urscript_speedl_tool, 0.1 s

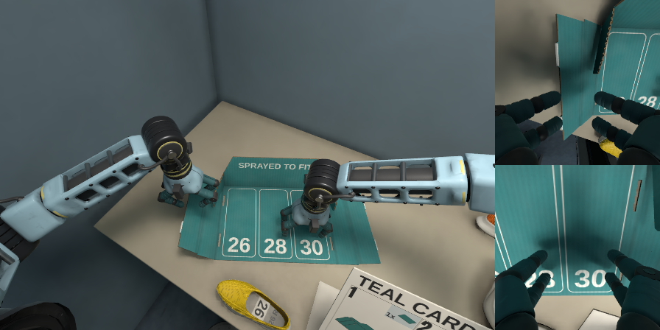R 149 609 261, 0 100 0, 100 0 -3, 80, tips 18 -48 131, 19 48 131, -19 48 132, -19 -48 131. L -135 535 300, 7 100 0, 100 -7 -3, 37, tips 19 26 111, 19 -26 111, -19 -27 111, -19 26 111. Base. Head 9 52. Camera 644, 0 79 61, 100 0 0

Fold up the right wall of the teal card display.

speedl(in_tool([0.000, 0.000, 0.000, 0.00, 0.00, 0.00]), a=5) # right
rq_move(72) # right
set_thumb([0.000, 0.000, 0.000]) # right
set_index([0.000, 0.000, 0.000]) # right
set_middle([0.000, 0.000, 0.000]) # right
set_ring([0.000, 0.000, 0.000]) # right
speedl(in_tool([0.000, 0.000, 0.000, 0.00, 0.00, 0.00]), a=5) # left
rq_move(172) # left
set_thumb([0.000, 0.000, 0.000]) # left
set_index([0.000, 0.000, 0.000]) # left
set_middle([0.000, 0.000, 0.000]) # left
set_ring([0.000, 0.000, 0.000]) # left
set_base([0.000, 0.000, 0.00])
set_head([0.00, 0.00])
